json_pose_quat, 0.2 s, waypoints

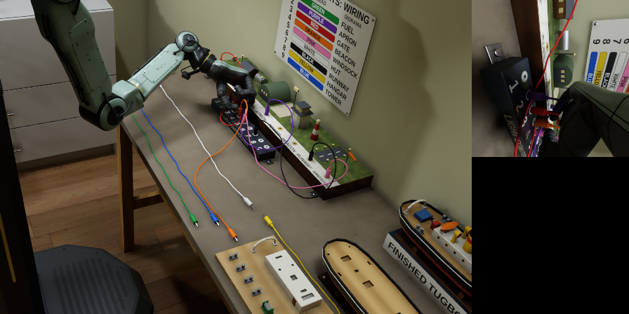R 610 41 62, 4 -79 -61, 100 4 2, 8, tips 22 37 129, 24 76 131, 8 52 89, -13 48 80. Base. Camera -91 -1141 916, 41 69 -60, 89 -44 10
{"arm": {"position": [0.610, 0.041, 0.062], "rotation": [0.326, 0.625, 0.642, -0.301], "gripper": 0.008, "thumb": [0.022, 0.037, 0.129], "index": [0.024, 0.076, 0.131], "middle": [0.008, 0.052, 0.089], "ring": [-0.013, 0.048, 0.080]}, "base": [0.000, 0.000, 0.000]}

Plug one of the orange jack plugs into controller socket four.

{"arm": {"position": [0.609, 0.040, 0.061], "rotation": [0.325, 0.628, 0.640, -0.302], "gripper": 0.004, "thumb": [0.022, 0.041, 0.129], "index": [0.025, 0.071, 0.131], "middle": [0.008, 0.053, 0.089], "ring": [-0.013, 0.049, 0.079]}}
